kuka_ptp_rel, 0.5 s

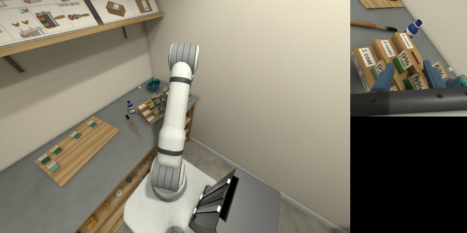R joints 66 41 114 79 67 -18, 438 -360 980, 83 35 -42, 55 -53 65, 52. Torso joints 547. Base. Camera -33 87 1574, 37 -53 -76, -82 -57 0

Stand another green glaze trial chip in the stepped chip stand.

PTP_REL {A1 -17.90, A2 -0.97, A3 -3.84, A4 -16.21, A5 2.67, A6 -29.41}
